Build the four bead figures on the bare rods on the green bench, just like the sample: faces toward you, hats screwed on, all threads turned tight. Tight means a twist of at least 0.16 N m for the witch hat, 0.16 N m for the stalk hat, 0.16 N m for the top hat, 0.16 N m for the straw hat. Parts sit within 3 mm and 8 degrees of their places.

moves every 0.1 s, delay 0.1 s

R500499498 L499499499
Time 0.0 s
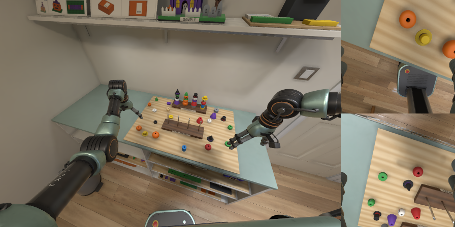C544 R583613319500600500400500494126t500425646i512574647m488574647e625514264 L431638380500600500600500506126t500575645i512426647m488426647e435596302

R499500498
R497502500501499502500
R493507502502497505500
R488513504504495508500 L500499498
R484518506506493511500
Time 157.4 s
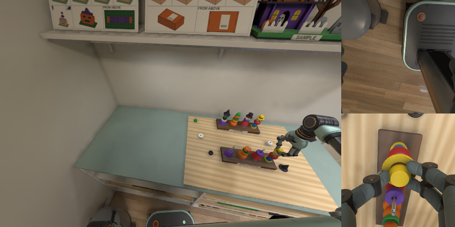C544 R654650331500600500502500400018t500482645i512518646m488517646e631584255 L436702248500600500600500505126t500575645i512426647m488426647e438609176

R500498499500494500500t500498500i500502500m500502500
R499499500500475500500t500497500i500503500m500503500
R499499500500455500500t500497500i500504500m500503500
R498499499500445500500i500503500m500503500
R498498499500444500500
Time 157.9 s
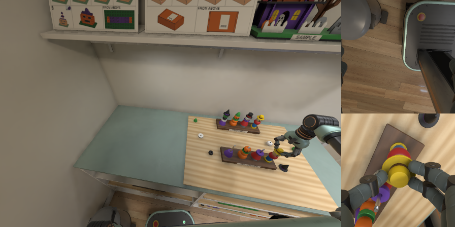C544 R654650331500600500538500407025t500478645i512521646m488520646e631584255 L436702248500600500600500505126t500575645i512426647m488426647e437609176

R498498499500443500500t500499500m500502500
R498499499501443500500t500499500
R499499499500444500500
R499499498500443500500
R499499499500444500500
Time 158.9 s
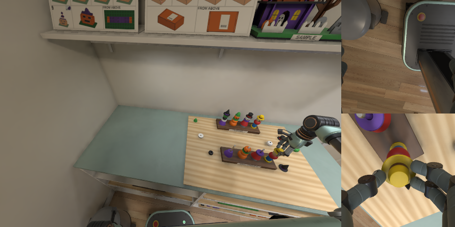C544 R654650330500600500551500586030t500476646i512523647m488523646e632582254 L436702248500600500600500505126t500575645i512426647m488426647e437609176

R499499499500443500500
R500499500500444500500
R500499500500444500500
R499499500500443500500
R499499500500444500500
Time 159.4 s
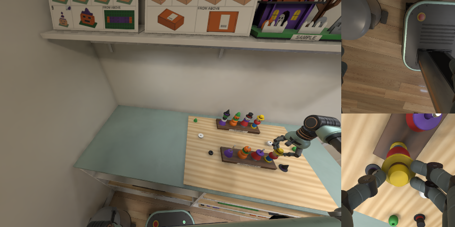C544 R654650330500600500450500587030t500476646i512523647m488523646e632582254 L436702248500600500600500505126t500575645i512426647m488426647e437609176

R499498500500443500500
R499498499500442499500
R499499499500443499500
R499499500500443500500
R499499501500444500500
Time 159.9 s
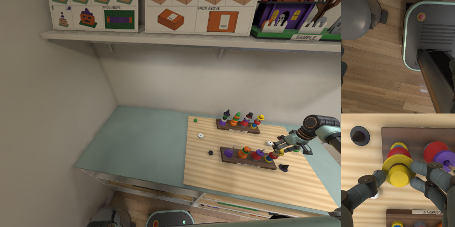C544 R654650330500600500400500499030t500476646i512523647m488523646e632583255 L436702248500600500600500505126t500575645i512426647m488426647e437609176

R499499500500443500500
R499499500500443500500
R499498500500444500500
R499498500500460500500
R499498499500483500500
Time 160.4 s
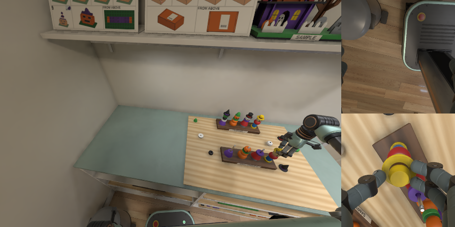C544 R654650331500600500443500418030t500476646i512523647m488523646e631584255 L436702248500600500600500505126t500575645i512426647m488426647e437609176

R499499499
hold
Rt500502500i500498500m500499500
Rt500505500i500495500m500496500
Rt500505500
Rt500505500i500495500m500496500
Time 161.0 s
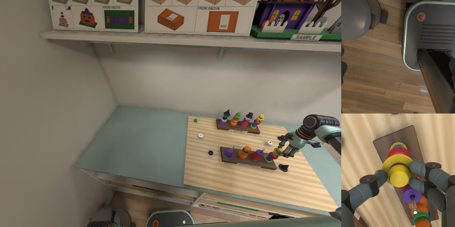C544 R654650331500600500456500410024t500479646i512521647m488521646e631584255 L436702248500600500600500505126t500575645i512426647m488426647e437609176

Rt500501500i500495500m500496500
Rt500502499i500499499m500499500
Rt500511496i500493497m500493498
Rt500519492i500487495m500488496
Rt500521491i500485495m500486495
R499499499500517500500
R499499499500540500500t500519492i500486495
R499499499500553500500t500518492i500487495
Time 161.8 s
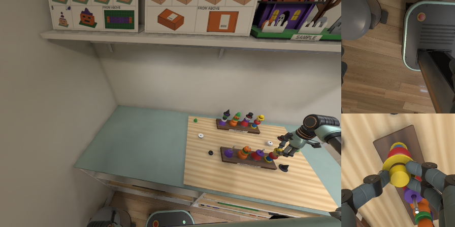C544 R654650331500600500448500415017t500483645i512517646m488517646e631584255 L436702248500600500600500505126t500575645i512426647m488426647e437609176

R499499499500557499500t500517493
R499499499500557499500i500488496m500488496
R499499499500557500500t500516493
R499499499500558500500m500489496
R498499499500557500500i500489496
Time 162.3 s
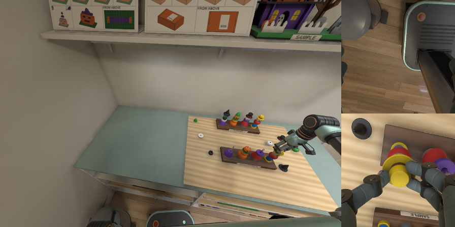C544 R654650331500600500400500491017t500483645i512517646m488517646e631583255 L435702248500600500600500505126t500575645i512426647m488426647e437609177

R498499499500557500500
R498499499500557500500
R498499499500557499500
R498499500500557499500
R498499500500558500500
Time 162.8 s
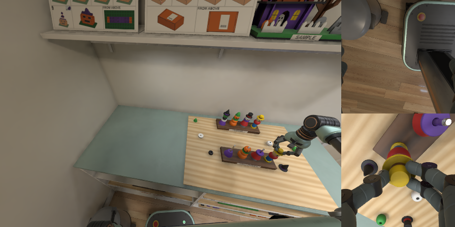C544 R654650330500600500452500588017t500483645i512517646m488517646e632583255 L435702248500600500600500505126t500575645i512426647m488426647e437609177

R498499500500558500500
R498499500500557500500
R499499500500558500500
R499499500500558500500
R499499501500556500500
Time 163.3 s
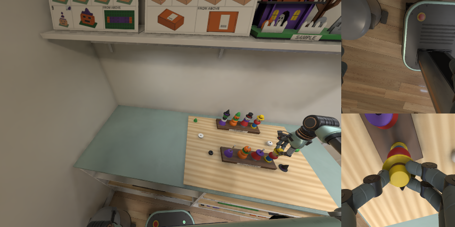C544 R654650330500600500555500584017t500483645i512517646m488517646e632583255 L436702248500600500600500505126t500575645i512426647m488426647e437609177

R499499501500558500500
R499499500500558499500
R499499500500557499500
R500499500500557500500
R500499500500557500500
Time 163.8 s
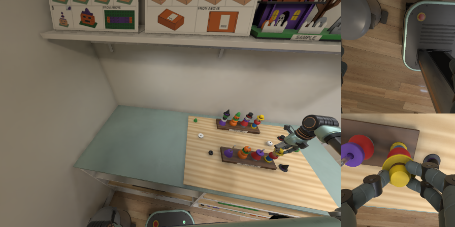C544 R653650331500600500600500493017t500483645i512517646m488517646e631583255 L436702248500600500600500505126t500575645i512426647m488426647e438609177

R500499500500557500500
R500499500500557500500
R500499500500557500500
R500499500500558500500
R500499499500547500500
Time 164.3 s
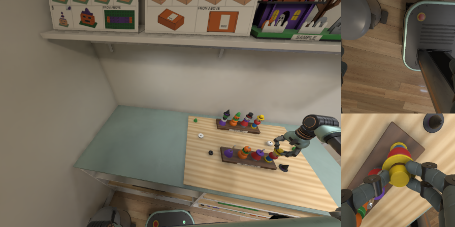C544 R654650331500600500543500410017t500483645i512517646m488517646e631584255 L436702248500600500600500505126t500575645i512426647m488426647e438609176

R499499499500525499500
hold
hold
hold
R499499499500499500500t500509497i500494498m500493498
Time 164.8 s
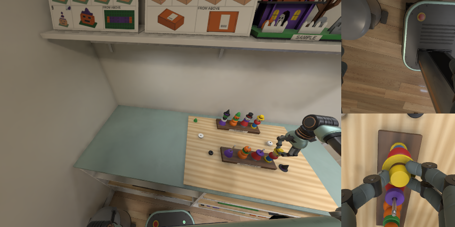C544 R654650331500600500501500400017t500483645i512517646m488517646e631584255 L436702248500600500600500505126t500575645i512426647m488426647e438609176

R499499499500498500500t500501500i500499500m500499500
R499498499501497500500t500499500i500501500m500501500
R499498499501493500500t500498500i500503500m500503500
R499499500500476500500t500497500i500504500m500504500
R498499500500457500500
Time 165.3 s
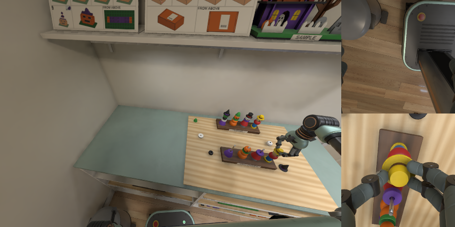C544 R654650331500600500511500401022t500480646i512519646m488519646e631583255 L436702248500600500600500505126t500575645i512426647m488426647e437609177

R498499499500449500500
R499498499500447500500t500498500m500502500
R499499499500446500500i500501500
R499499499500447500500i500501500
R499499499500447500500t500499500i500501500
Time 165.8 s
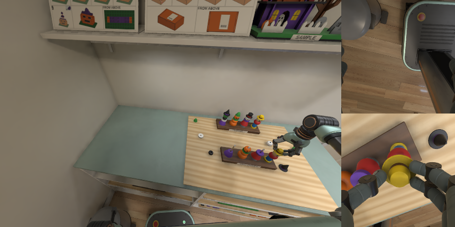C544 R654650331500600500588500452028t500477646i512522646m488523646e631583255 L436702248500600500600500505126t500575645i512426647m488426647e437609176

R499498499500448500500
R499498499500446500500
R499499498500447500500
R499499498500447500500
R499499499500450500500
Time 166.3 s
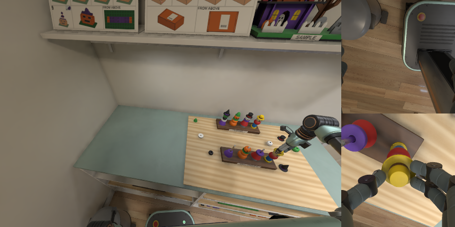C544 R654650330500600500588500547030t500476646i512523646m488523646e631583255 L436702248500600500600500505126t500575645i512426647m488426647e437609176

R499499499500468500500
hold
hold
R499498500501500500500
hold
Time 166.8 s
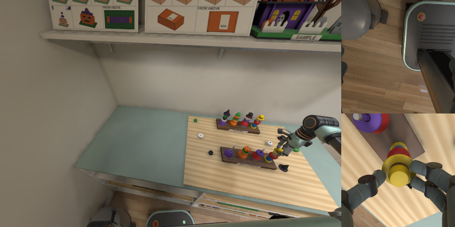C544 R654650330500600500565500576030t500476646i512523646m488523646e631583255 L436702248500600500600500505126t500575645i512426647m488426647e437609176

R499499499500500500500
hold
Rt500505500i500496500m500496500
Rt500506500m500495500
Rt500506500i500495500
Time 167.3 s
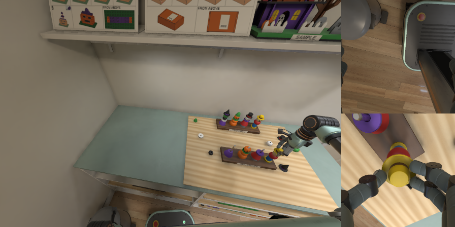C544 R654650330500600500564500577026t500478646i512521646m488521646e632583254 L436702248500600500600500505126t500575645i512426647m488426647e437609176

Rt500501500i500495500m500495500
Ri500495500m500495500
Rt500510496i500494498m500494498
Rt500520492i500488495m500488495
Rt500527487i500483492m500483492
R499499500500503500500t500525488i500484493
R499499500500520500500i500483493m500482493
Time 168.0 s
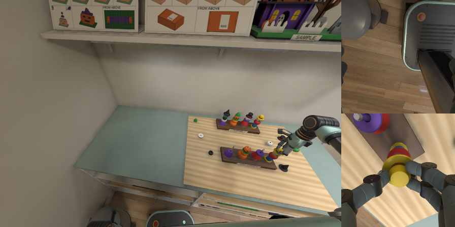C544 R654650330500600500565500576017t500483645i512516646m488517646e632583254 L436702248500600500600500505126t500575645i512426647m488426647e437609177

R499500500500539500500
R499500500500546500500
R499500500500548500500
R499500500500549500500
R499500500500549500500
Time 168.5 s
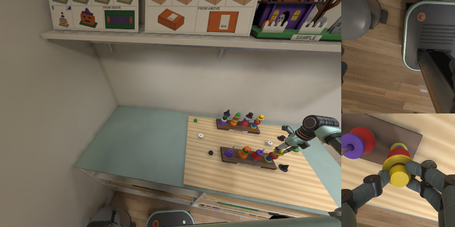C544 R654651331500600500598500522017t500483645i512516646m488517646e632583255 L436702248500600500600500505126t500575645i512426647m488426647e438609177

R500500500500549500500
R500501500500549500500
R500501500500549500500
R499501499499545500500
R499501499499528500500
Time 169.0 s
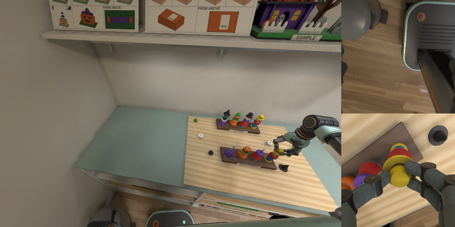C544 R654650331500600500571500430016t500483645i512515646m488517646e631584255 L436702248500600500600500505126t500575645i512426647m488426647e438609177

R499502499500511500500i500485494m500480491
R498501498
hold
Rt500517493i500490496m500483494
Rt500506498i500497499m500494499
Rt500499500i500501500m500501500
R498500498t500498500i500502500m500502500
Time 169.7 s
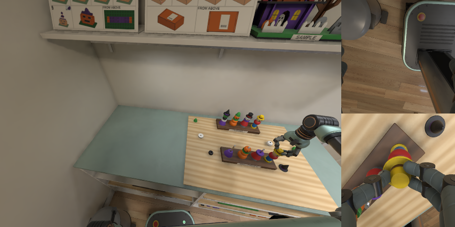C544 R654650331500600500558500419017t500483645i512515645m488519647e631584255 L436702248500600500600500505126t500575645i512426647m488426647e437609176

R498497498t500497500i500503500m500503500
R497486499t500497500i500504500m500504500
R493476501t500487500i500514500m500511500
R477478509500498500500t500480501i500521501m500517500
R459486519500497500500
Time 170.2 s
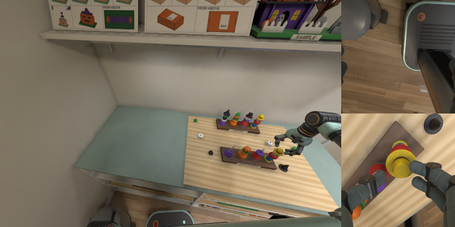C544 R653645331500600500558500419029t500477645i512521646m488525647e633580254 L435701248500600500600500505126t500575645i512426647m488426647e437609176

R449495524500497500500
R448500525500497500500
R448502525500497500500
R448502525500497500500
R449503523500497500500
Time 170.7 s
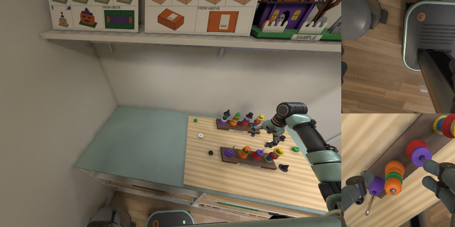C544 R625643344500600500563500422061t500460646i512539647m488539647e622597265 L436701248500600500600500505126t500575645i512426647m488426647e438609176

R448505524500496500500
R449509524500496500500
R449513524500497500500
R452519522500497500500
R455523521500497500500
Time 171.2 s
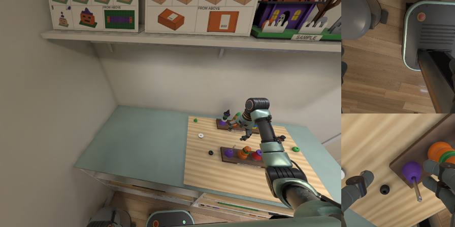C544 R598648358500600500568500426062t500460646i512539647m488539647e598612280 L436702248500600500600500505126t500575645i512426647m488426647e438609176

R456527522500497500500
R457529522501497500500
R458529521501497500500
R459529520501497500500
R458530520501497500500
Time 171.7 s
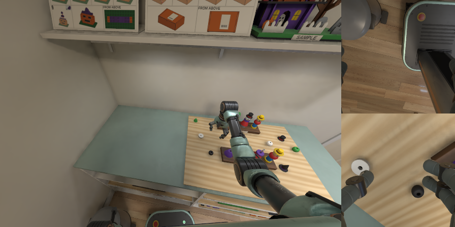C544 R575664370500600499572500430062t500460646i512539647m488539647e574615290 L436702248500600500600500505126t500575645i512426647m488426647e438609176

R460529519500497500500
R465524517500497500500
R475517513501498500500
R488508506
R496502501
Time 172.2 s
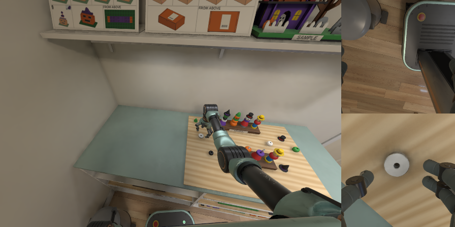C544 R557677378500600499575500434062t500460646i512539647m488539647e560609299 L436702248500600500600500505126t500575645i512426647m488426647e438609176

hold
hold
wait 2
R501499499
hold
hold
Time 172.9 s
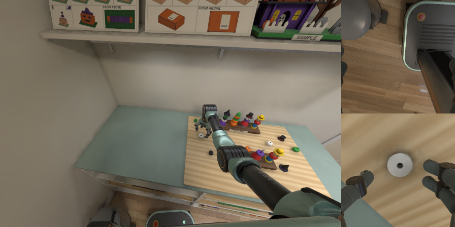C544 R557677379500600500575500434062t500460646i512539647m488539647e559609300 L436702248500600500600500505126t500575645i512426647m488426647e438609176

hold
R501508499t500508500i500492500m500492500
R501517499t500512500i500488500m500488500
R500518498t500512500i500488500m500488500
R500514499t500508500i500492500m500492500
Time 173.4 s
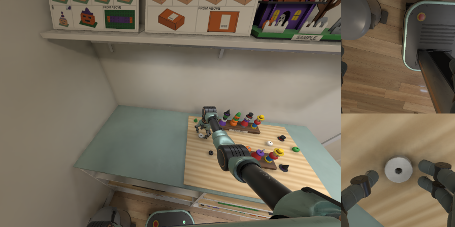C544 R557682379500600500575500434045t500469646i512531647m488531647e559608301 L436702248500600500600500505126t500575645i512426647m488426647e438609176

R500508499t500507498i500495499m500494499
R500502499t500504500i500497500m500496500
Rt500505499i500496499m500495499
Rt500513496i500490497m500489497
Rt500521492i500484495m500483495
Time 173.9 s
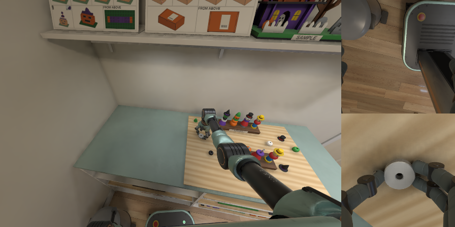C544 R557685379500600500575500434032t500475645i512525646m488525647e559607302 L436702248500600500600500505126t500575645i512426647m488426647e438609176

Rt500519493m500484495
hold
Rt500517494i500486496
R500497499t500516494m500485496
R500486499i500487496m500486496
R502473498
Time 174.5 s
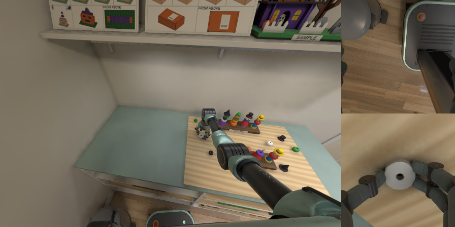C544 R557685378500600500575500434030t500477645i512524646m488524646e559607302 L436702248500600500600500505126t500575645i512426647m488426647e438609176

R511467489500503499500t500515495i500487497
R519466479500505499500
R525467472500506500500
R530468469500507501500
R532471467499508500500
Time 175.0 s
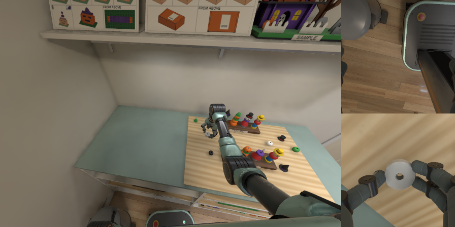C544 R566667370500600501570500429030t500477645i512524646m488524646e564616292 L436702248500600500600500505126t500575645i512426647m488426647e438609176

R532471467499508500500t500514496i500489497m500488497
R533471467501508501500
R534471466504508503500
R532472465503507503500t500513495
R533472465501507501500i500490497m500489497
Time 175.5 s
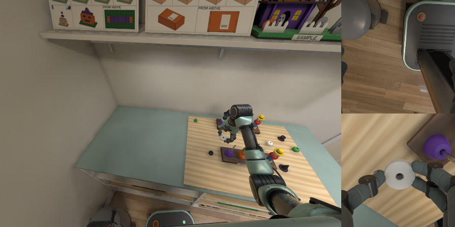C544 R584652352498600504558505419030t500477645i512524646m488524646e586620276 L436702248500600500600500505126t500575645i512426647m488426647e438609176

R528481471498506500500t500512496
R521493478495504498500
R512500487495502498500t500513496
R504500495
hold
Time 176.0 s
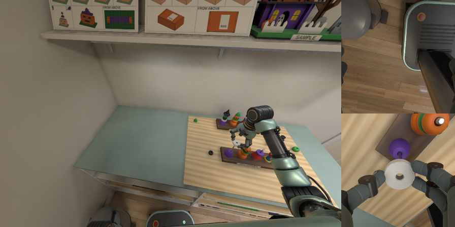C544 R595646341500600500552500415030t500477645i512524646m488524646e605613266 L436702248500600500600500505126t500575645i512426647m488426647e438609176

hold
hold
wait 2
R498500499
hold
hold
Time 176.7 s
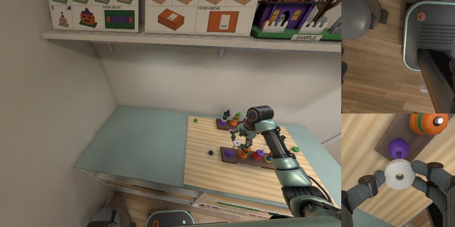C544 R595647340500600500552500415030t500477645i512524646m488524646e606613266 L436702248500600500600500505126t500575645i512426647m488426647e438609176

R500503500
R500506500
R499508499
R499507499
R500508499
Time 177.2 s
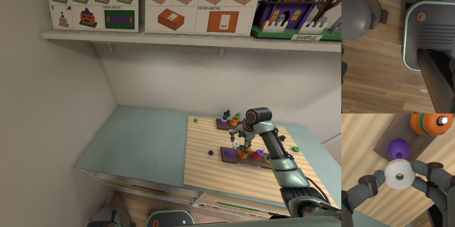C544 R595650340500600500552500415030t500477645i512524646m488524646e605614266 L436702248500600500600500505126t500575645i512426647m488426647e438609176

R500510499
R499518499
R499526500
R500530499
R499529499
